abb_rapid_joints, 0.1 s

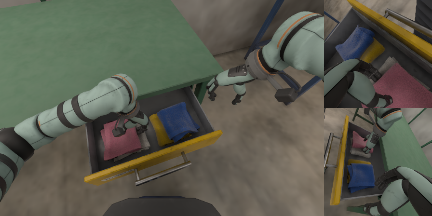R joints 61 68 -34 125 115 -94 28, 439 -169 897, -7 -15 -99, 41 90 -17, 43, tips 13 12 104, 18 67 105, 3 67 105. L joints 54 36 -46 117 101 -126 47, 403 101 757, -16 47 -87, -29 82 50, 42, tips 13 -12 105, 18 -67 105, 3 -67 105. Torso joints 157. Base. Head 0 45. Camera 196 0 1253, 52 0 -86, 0 -100 0
T_ROB_R: MoveAbsJ [61.0,68.1,-33.8,125.4,115.2,-93.7,28.5], vmax, fine, tool0;
T_ROB_R: g_MoveTo 42.8;
T_ROB_R: Set_thumb [12.5,11.6,104.4];
T_ROB_R: Set_index [17.8,67.2,105.1];
T_ROB_R: Set_middle [3.4,66.7,105.2];
T_ROB_L: MoveAbsJ [54.0,36.5,-46.3,116.8,101.0,-126.2,47.2], vmax, fine, tool0;
T_ROB_L: g_MoveTo 42.3;
T_ROB_L: Set_thumb [12.6,-11.8,104.6];
T_ROB_L: Set_index [17.8,-66.8,105.2];
T_ROB_L: Set_middle [3.5,-66.7,105.1];
Set_torso [157.0];
Set_base [0.0,0.0,0.0];
Set_head [0.0,44.9];

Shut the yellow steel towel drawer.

T_ROB_R: g_MoveTo 43.0;
T_ROB_R: Set_thumb [12.4,12.2,104.4];
T_ROB_R: Set_index [17.9,67.7,105.6];
T_ROB_R: Set_middle [3.4,66.6,104.9];
T_ROB_L: MoveAbsJ [54.9,34.9,-46.2,116.0,100.3,-125.3,47.2], vmax, fine, tool0;
T_ROB_L: g_MoveTo 42.1;
T_ROB_L: Set_thumb [12.5,-11.9,104.6];
T_ROB_L: Set_middle [3.4,-66.4,105.1];
Set_base [0.1,0.0,0.0];
Set_head [0.0,45.1];
